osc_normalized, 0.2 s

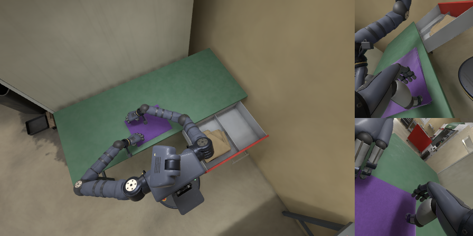R 592 85 893, 13 9 -99, 22 97 12, 47, tips 15 16 124, 21 78 125, 4 78 125, -13 79 122, -28 81 110. L 404 119 889, 4 -9 -99, -17 98 -10, 47, tips 15 -16 124, 21 -77 125, 4 -78 125, -12 -78 122, -28 -81 110. Base. Camera -20 26 2183, 33 -20 -92, -50 -87 1

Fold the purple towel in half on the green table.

[0.059, 0.131, -0.054, -0.085, -0.002, 0.144, 0.01, 0.000, 0.000, 0.000, 0.000, 0.000, 0.000, 0.000, 0.000, 0.000, 0.000, 0.000, 0.000, 0.000, 0.000, 0.000, 0.012, -0.013, -0.046, 0.095, 0.040, -0.153, 0.01, 0.000, 0.000, 0.000, 0.000, 0.000, 0.000, 0.000, 0.000, 0.000, 0.000, 0.000, 0.000, 0.000, 0.000, 0.000, 0.000, 0.000, 0.000]
